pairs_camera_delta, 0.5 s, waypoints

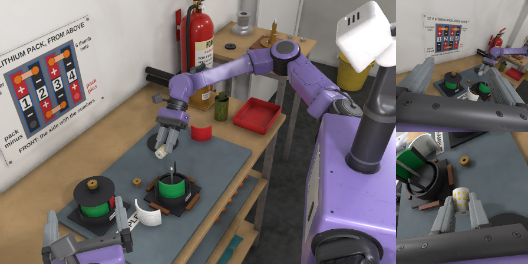R -107 49 1172, -29 95 -14, -82 -17 54, 27. L -180 133 605, -28 -55 79, 96 -17 22, 94. Base. Camera 849, 0 -78 -63

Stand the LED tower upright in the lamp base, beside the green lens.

R: position x=+5 y=-14 z=-37 rotation rx=-7.6 ry=+33.5 rz=-5.9 grip=-10 | L: position x=+0 y=+0 z=+0 | base forward=+0 left=+0 turn_left=+0.0
